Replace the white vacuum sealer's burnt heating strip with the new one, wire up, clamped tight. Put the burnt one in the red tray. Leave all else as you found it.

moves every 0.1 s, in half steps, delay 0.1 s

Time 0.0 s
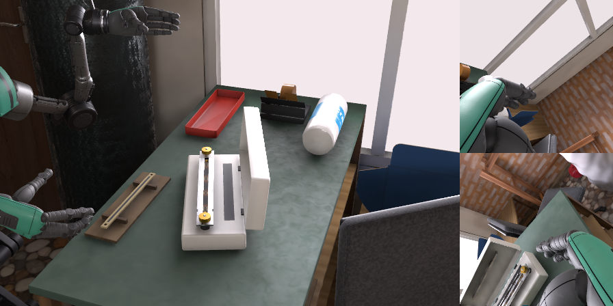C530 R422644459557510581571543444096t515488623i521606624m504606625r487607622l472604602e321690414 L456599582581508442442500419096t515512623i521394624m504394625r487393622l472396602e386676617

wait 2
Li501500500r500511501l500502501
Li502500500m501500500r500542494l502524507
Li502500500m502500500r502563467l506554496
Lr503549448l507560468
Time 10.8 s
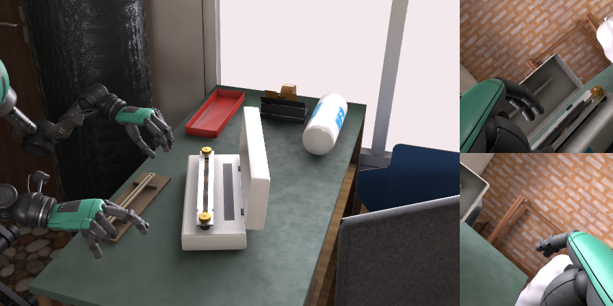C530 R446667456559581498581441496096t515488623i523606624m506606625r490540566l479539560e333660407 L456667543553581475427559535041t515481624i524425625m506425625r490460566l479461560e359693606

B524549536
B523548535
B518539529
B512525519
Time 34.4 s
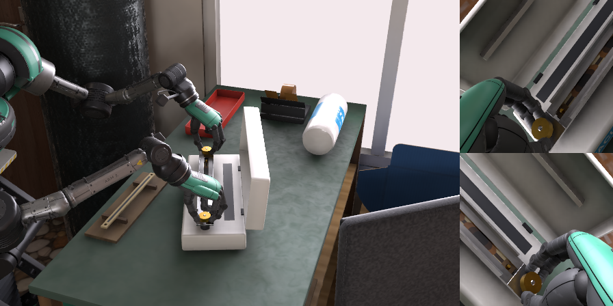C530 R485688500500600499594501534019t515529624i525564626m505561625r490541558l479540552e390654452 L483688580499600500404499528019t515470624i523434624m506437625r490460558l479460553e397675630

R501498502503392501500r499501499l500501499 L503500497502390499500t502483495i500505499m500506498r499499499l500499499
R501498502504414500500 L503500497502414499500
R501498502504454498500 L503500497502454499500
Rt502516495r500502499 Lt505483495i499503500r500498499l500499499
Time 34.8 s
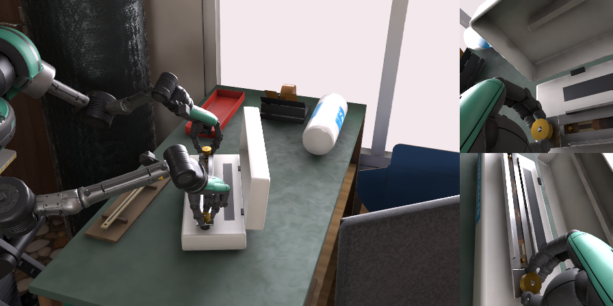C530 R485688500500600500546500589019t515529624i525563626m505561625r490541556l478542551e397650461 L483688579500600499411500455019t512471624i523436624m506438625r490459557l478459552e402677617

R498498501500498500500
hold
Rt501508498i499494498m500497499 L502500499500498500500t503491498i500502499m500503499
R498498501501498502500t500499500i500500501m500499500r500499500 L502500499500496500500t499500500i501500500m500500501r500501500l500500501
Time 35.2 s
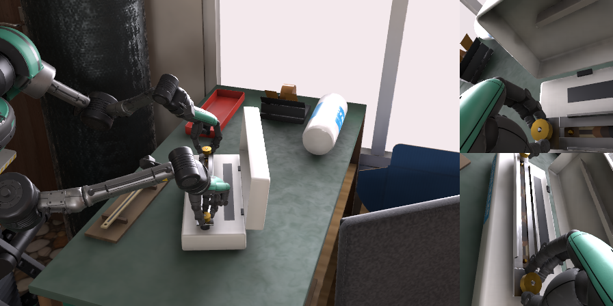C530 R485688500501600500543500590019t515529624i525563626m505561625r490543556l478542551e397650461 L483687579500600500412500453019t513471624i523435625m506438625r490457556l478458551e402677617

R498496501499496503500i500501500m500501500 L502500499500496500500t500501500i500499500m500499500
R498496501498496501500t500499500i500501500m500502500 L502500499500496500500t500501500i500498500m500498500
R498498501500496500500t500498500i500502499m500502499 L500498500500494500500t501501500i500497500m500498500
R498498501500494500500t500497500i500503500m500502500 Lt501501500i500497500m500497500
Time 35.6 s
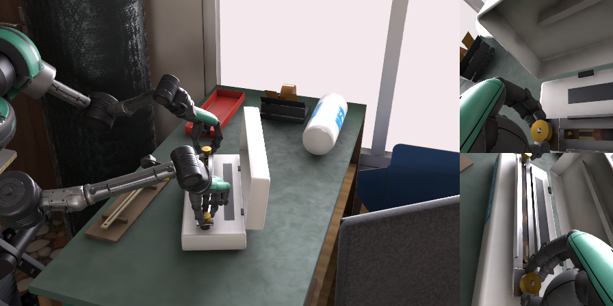C530 R485687500500600500541500591023t515527624i525565626m505563625r490542556l478542551e397649462 L483688579500600500413500451023t512474624i523434625m506436625r490458556l478458552e403677616

R500500500500518500500t500494500i499507500m500509500r500499502l500499503 L500498500500518500500t502505500i500495501m500493500r500500503l500500501
R500498500498562501500t500496500i499506500m501510500r500498506 L501498502500560500500t503505500r500501504l501503503
R498500496498594501500i499503499m501506500r500499505l501498506 L499498503499594498500t502503500i500498500r500503505l501502503
R497496499500606500500m501501500 L498496501499608498500i500499500r500501506l501503504
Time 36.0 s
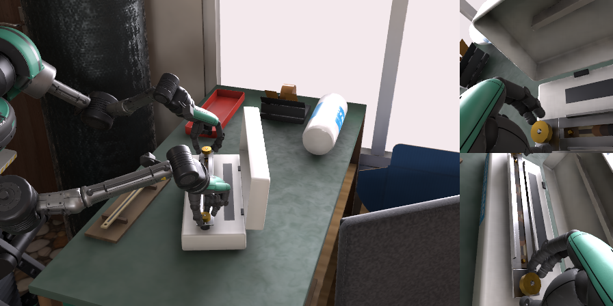C530 R485688500500600499556501583035t515522624i524571626m505571625r490541559l478541553e395651458 L484687579499600500406499465033t514478624i523429626m506430625r490459559l478459553e401677619

R498498501502610499500r500500502l500500503 L499498503499610498500
R499500503500614500500m500499500r500500502l500500502 L501498502497612499500r500499503l501501503
R501502502500616500500r500500502l500500502 L501500502498616501500r500500502
R501500502500618500500r500500502 L503498501498620501500
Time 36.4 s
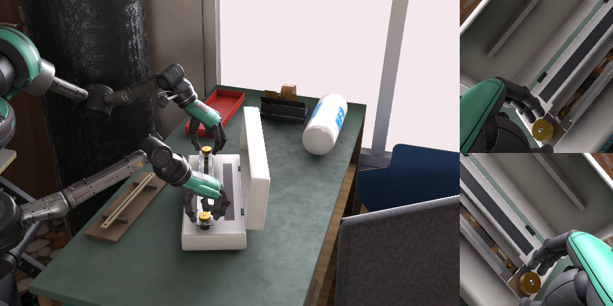C530 R485687500499600500598501521036t515521624i524572625m506572625r490540563l478540558e390654452 L483687579500600501408499540035t514479624i523428626m506428625r490460565l479462557e398675631

R500498500498620501500r500500502 L503498501497620499500l500499501
R500498500498620501500r500500502 L502498499496620500500
R498500501498620501500t500503500i500497500m500497500e547482600 L500498500496618502500t501496500i500504500m500504500
R496502502498616501500t500505500i500496500m500495500 L501498497498614501500t501495500i500505500m500505500l500500501
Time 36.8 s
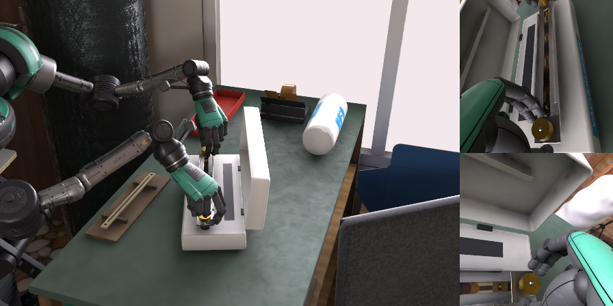C530 R485687500500600501582500442036t515521624i524572625m506572625r490540565l478539559e396654464 L484687580500600501468499595035t514479624i523428626m506428625r490460566l479461559e405667629

R497500499496606502500i500496500m500495500 L501500497499606498500t500495500i500506500m500505500
R496500500497568503500t500504500i500496500m500495500 L500500500499568498500t500496500i500506500m500505500
Rt500499500i500496500m500495500 Lt500496500i500501500m500505500
Ri500496500m500495500 L499500503500500500500t500496500m500505500
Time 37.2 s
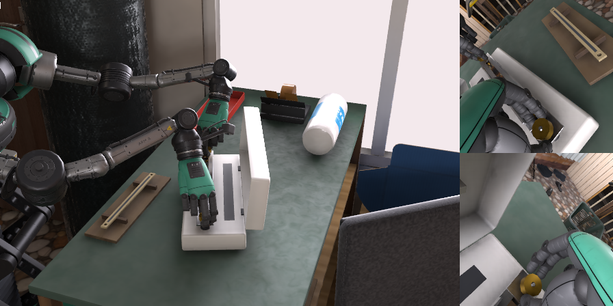C530 R485688500501600500526500403026t515526624i524567625m506566625r490540566l478539559e403649484 L484687579500600500536500593024t515473624i524434626m506434625r490460566l479461560e417653615

R496500502500496500500i500496500m500495500 L499500503500494500500t500501500i500503499m500501499
R499500503500494500500i500496500m500495500 L499500503500494500500t501494498i500507498m500504498r500500499l500500499
R499500503500490500500i499500500m500497500 L501500502500490500500t501488496i499509498m500507497r500500497l501500497
R501500502501458502500t501507499i499497499m500498499 L499500503500458500500t502483495i498510498m500509497
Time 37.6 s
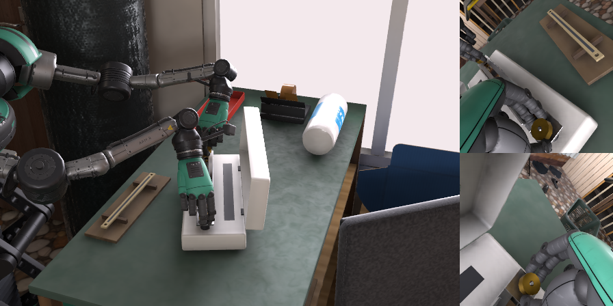C530 R484688500500600500526500403023t515524624i524563626m506560626r490540566l478539559e403650484 L484687579500600500535500594021t515472624i524435625m506436625r490460566l479461560e416653616

R498500501501420502500t501513497i499494498m500495497r500500497l501500498e474524411 L497500503502420499500r500500497l501499497
R500500500502394499500t502517495i499491497m500493496 L496500502502396499500i498510497m499508497r500500497l501500497
R500500500502388499500t501516496r500500497l501500497 L496500502500388500500i499510497r500500497l500500498
R501498502502386499500t501514496r500500497e458508409 L498500501500384500500r500500497l500500498
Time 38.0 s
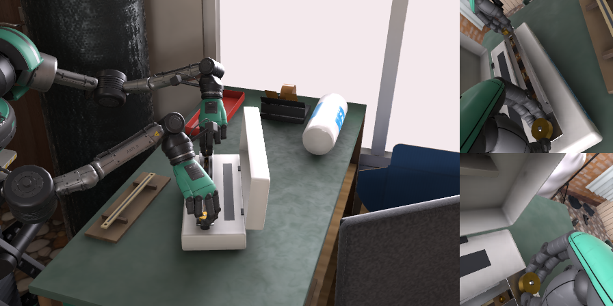C530 R485688500500600500567500426019t515528624i524564625m506560625r490540564l479540558e399653469 L484687579500600501490499599019t514470624i524435626m506437625r490460562l479461556e409664625

R501498502502386499500i499490497m499493497r500500497l500500498 L498500501500384500500
R501498502503386501500t501515496m499492497r500500497l500500498 L498500501500386500500r500499497l500499498
R501498502503388501500r500500497l500500498 L498500501500386500500
R501498502502390499500i498489497l500501498 L499500498500388500500e495526472
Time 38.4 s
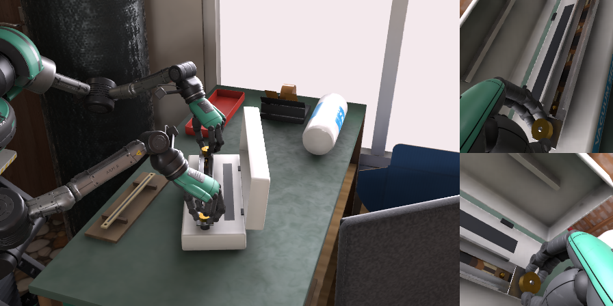C530 R485688500499600499600501497019t515528624i524564625m506560625r490540560l479540555e391655454 L483687579500600500421499561019t514470624i524436626m506438625r490460559l479460553e399672634

R499498503502390499500r500501498l500501498 L499500498500390500500t503484495r499499499l500499499
R499498503503390501500 L501500497502390499500
R499500503503392501500 L501502497502392499500
R499498503503418501500r499501499l500501499 L501500497502418499500i498508498m500506498r500498499l500499499
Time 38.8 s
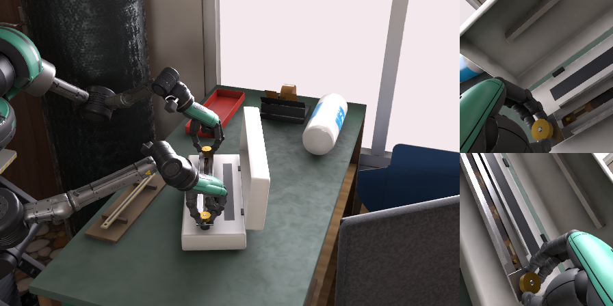C530 R485688500500600499573501568019t514529624i524564626m506560625r490541558l479541553e392653454 L483687579500600500401500488019t514471624i524437625m506439625r490459557l478459552e399676626

R499498503503458501500 L501500497501458502500
L502500499501488502500
Rt503515496r500501499l500500499
Ri498490497m500493497 Li499507498m500505498
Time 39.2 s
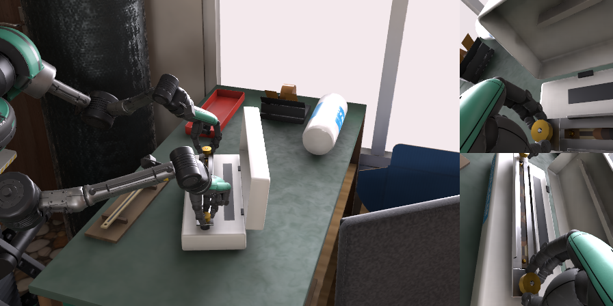C530 R485688500500600500543500590019t514528624i524563625m506559625r490542557l478542552e397650462 L483687579500600500412500452019t514472624i523437625m506439625r490457556l478458551e403676618

Rt501507499i499495499m500496499 Lt502492498i500503499m500502499
R496498500500498500500t499500500i501500500m499500500r500499501l500500501 L500500500501498502500t500501500i500499500m500499500
R496498500500496500500t500499500i500501500m500501500 L500500500501496502500
R497498499499496503500t500499500i500502500m500502500 L500500500500496500500t500501500i500498500m500498500
R498498501499496503500t501498500i499502500 L500500500500496500500t500501500i500498500m500498500
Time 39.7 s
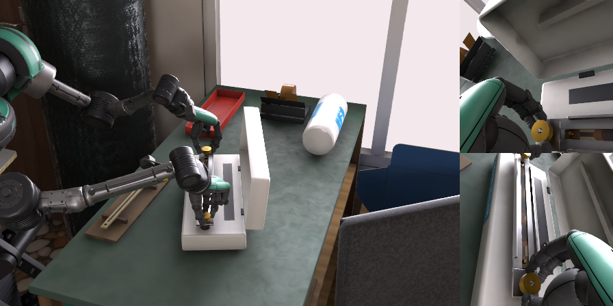C530 R485687500501600500542499591022t514527624i525565626m505561626r490541557l478541552e397650461 L483687579500600500413500451022t513474624i524436626m506438625r490457556l478458551e403676617

R498498501500496500500t500497499i500503499m500503499 L500500500500496500500t501503500i500496500m500497500
R500498500500522500500t501494500i500506499m501510499r500500502l501498502 L500498500500524500500t501506500i500493500m500492500r500500503l500500502
R499500498498566501500t501497500i500505500m501512499r500498503l501499503 L500498500500566500500t502505500r500501504l501502505
R497500499498596501500m501507500r500499506l501498504 L499498503500596500500t501501500r500502507l501503505
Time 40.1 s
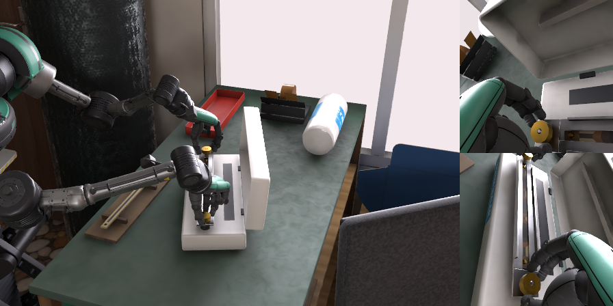C530 R485687500500600500545500590030t514523624i524569625m506566625r490541558l478541552e397650461 L484687579500600500411500454030t514478624i524432625m506433625r490457557l478458551e403676618

R496498502500606500500m500501500l501499505 L497496503498606501500r500501504l501502504
R498498501502610499500 L498496501498610501500r500500503l500500503
R500500500500614500500r500500502 L501498502498614501500r500500502l500500502
R500500500500616500500r500500502l500500501 L503500501497618499500r500500502l500500502
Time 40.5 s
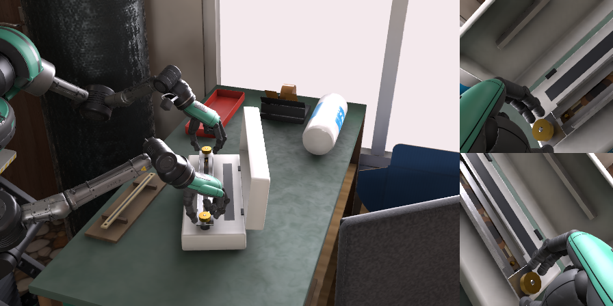C530 R485687500500600499592501539036t515522624i524572626m506572625r490540564l479539558e390654452 L483687579499600501403499522035t515479624i524428625m506428625r490459563l479461557e398675630

R501498502500618500500r500500502l500500501 L503498501496620500500
R499498503498620501500 L500498500496620500500r500501501
R498498501498622501500 L500496500497620499500r500501501
R498500501498620501500t500503501i500495500m500497501e545480600 L502498499497618499500t500496500i500504500m501504500r500501501
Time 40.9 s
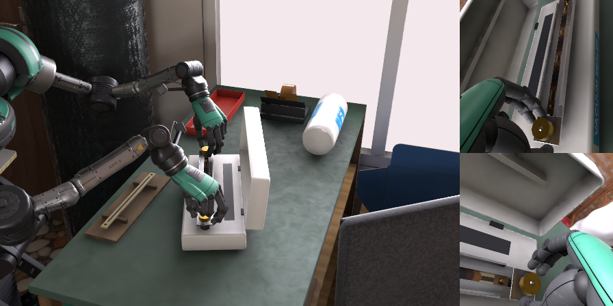C530 R485687500500600501591500459036t515522624i524572626m506572625r490540566l479539559e394655460 L484687580500600501451499587035t515479624i524428625m506428625r490459565l478461559e403669631

R497502499498614501500t500504501i500494500m500496501 L502498499498614501500t500495500i500505500m501505500
R497500499497604503500t500504500i500494500m500495500 L501500497498604501500t500495500i500505500m500505500
R496502502499566503500t500506500i500494500m500494500 L499500498500564500500t500496500i500501500m500505500
R494500502499524503500t500501500i500494500m500494500 Lt500496500i500499500m500505500
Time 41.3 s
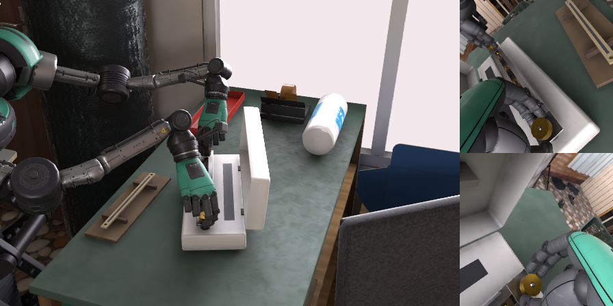C530 R485687500500600501528500404027t515525625i524566626m506567625r490540566l479539559e403649484 L484687579500600500534501594025t515474624i524433626m506434625r490460566l478461559e417652615

R496500500498500501500i500494500m500495500 L499502503500498500500t500496500m500505500
R497500499498494501500i499499499m500494499 L499500503500494500500t500496500m500500499
R498500501500494500500m500494500 L499500503500494500500t500498499i500503499m500502499
R499500503501488502500m500495500 L499500503500488500500t501492498i499506499m500506498r500500498l501500499
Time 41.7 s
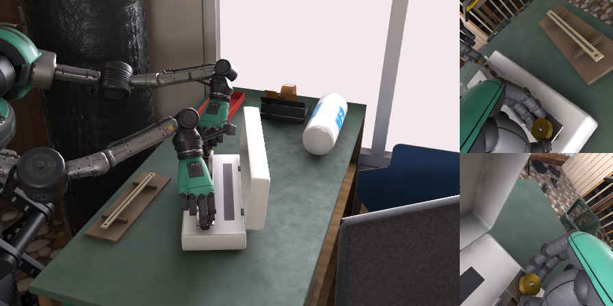C530 R485688500500600500525500403022t515525625i524563626m506561625r490540566l479539559e403649484 L484687579500600500536500593022t515471625i524431626m506436626r490460566l478461559e417652615

R498500501501454502500t501509498i500494499m500499499 L498500501500454500500t502486496i499508498m499510497r500500497l501500497
R498500501500418500500t501514497i499491499m500496497r500500497l500500498 L496500502502416499500t502488497m499508497r500500497
R498500501502394499500t501520494i499489497m500493495l501500497e464524391 L496500502502394499500r500500497l501500497
R500498500502388499500t501516496m500493497r500500497 L496500502500388500500t502487496m500508497r500500497
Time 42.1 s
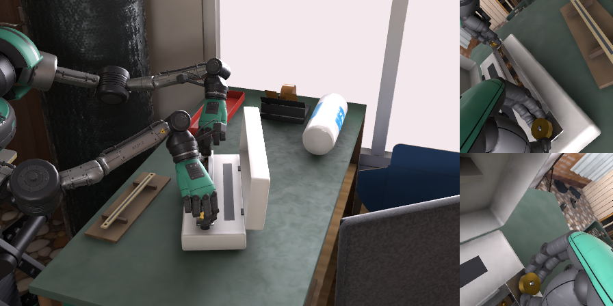C530 R485688500500600500553500415020t515527625i524563626m506560625r490540565l479539559e400653475 L484687579500600501506499600019t515470624i523434625m506437625r490460563l479461557e412660623

R500498500503386501500t501517495i498488496m500493497r500500497l501501497 L498500501500386500500t502485495i499507498r500500497l500500498
R501498502503386501500r500500497 L498500501499386498500r500500497l500500498
R501498502502386499500r500500497l500500498e468496442 L497500499499386498500l500500498
R501498502502388499500t502516495r500500497l500500498 L499500498500386500500r500499498l500499498
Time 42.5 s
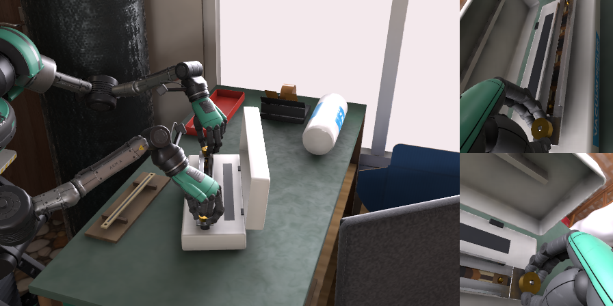C530 R485688500499600499598501479018t515529624i525563626m507560625r490540561l479540555e392655457 L483687579500600501433499575019t515470624i523435625m506437625r490460560l479460554e400670634

R501498502503388501500 L501500497500388500500
R501498502503390501500r500501498l500501498 L501500497500390500500
R499498503504392500500 L502500499500390500500t502483495i499505499r499499499l500499499
R499498503503394501500 L502500499503392501500
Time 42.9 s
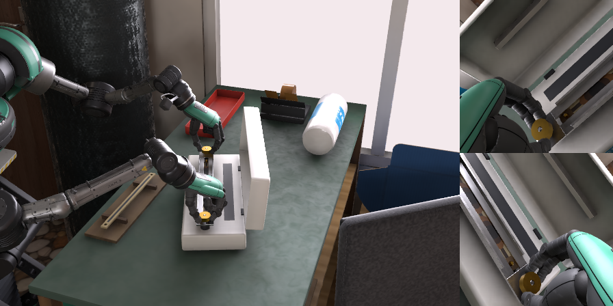C530 R485688500500600499578501562019t515529624i524563626m507560625r490541558l479540552e392653455 L483687579500600499400500496019t514471624i523436625m506438625r490459558l479459552e400675627

R499498503503422501500i497487496r499501499l500501499 L501500497503420501500
R499498503503462501500 L502500499502462499500t503483495r500499499l500499499
L502500499
Rr500501499
